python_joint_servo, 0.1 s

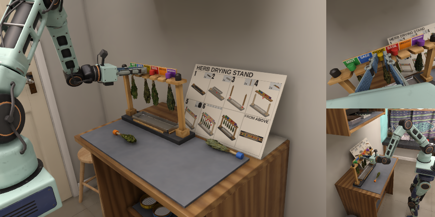R joints -30 40 17 111 58 -74 -32, 633 261 280, 97 -20 -13, -20 -98 0, 20. Torso joints 446. Base. Camera -26 -653 529, 60 72 -36, 74 -67 -10
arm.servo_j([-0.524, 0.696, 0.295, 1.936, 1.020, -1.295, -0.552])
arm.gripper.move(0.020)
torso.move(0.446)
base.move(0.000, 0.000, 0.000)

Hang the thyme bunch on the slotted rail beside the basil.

arm.servo_j([-0.522, 0.699, 0.292, 1.933, 1.013, -1.291, -0.549])
arm.gripper.move(0.018)
